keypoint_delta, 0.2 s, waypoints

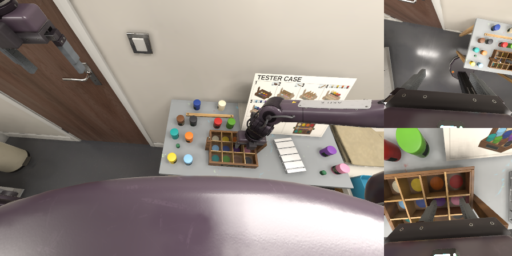R 248 682 260, 0 100 0, 100 0 -7, 56. L -333 255 301, 0 100 0, 100 0 0, 110. Base. Head 0 62. Camera 728, 0 88 47, 100 0 0

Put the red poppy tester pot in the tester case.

R495467507499499498499499500 L500500499 B500500500 E500500
